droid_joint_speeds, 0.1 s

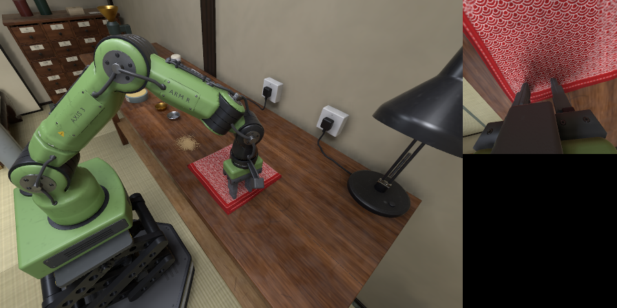R joints 24 41 -18 89 -18 49 -105, 405 -246 795, 0 -1 -100, 99 -16 1, 44. Torso joints 58. Camera 132 -516 1295, 47 56 -68, 78 -62 3

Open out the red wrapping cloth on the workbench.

[0.08, -0.02, -0.03, -0.01, -0.04, 0.02, -0.07, 0.54, 0.000]
